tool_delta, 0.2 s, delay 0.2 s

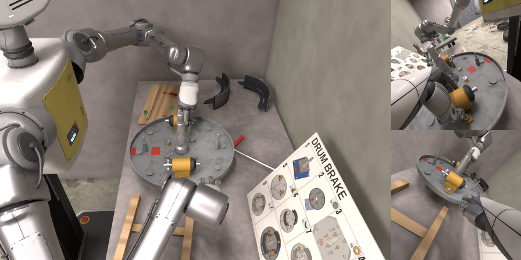R 25 725 472, 0 100 1, 11 -1 99, 40, tips 31 105 101, 29 155 105, 4 167 108, -19 156 105. L -50 683 848, -15 99 -1, -5 0 100, 38, tips 14 -22 134, 25 -77 135, 6 -76 135, -11 -47 60. Base. Camera 804, 0 65 76, 100 0 0

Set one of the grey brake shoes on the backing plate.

R500500500500500500499t500500500i500500500m500499502r500500501 L497504480500500497509t499503500i501497500m500498500r500502508 B500500500
